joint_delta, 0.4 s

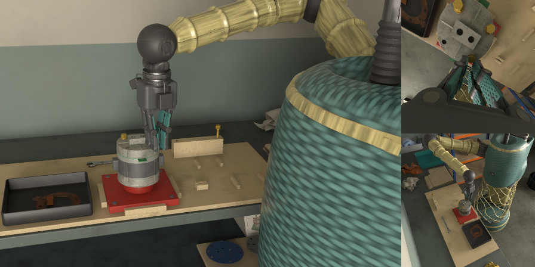R joints 115 34 76 121 108 80 96, 578 -12 179, 0 0 -100, -23 -97 0, 12. Torso joints 552. Base. Camera -247 658 642, 66 -65 -38, -69 -72 3

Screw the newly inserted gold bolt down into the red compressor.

R534476459483521462905495 B500500500
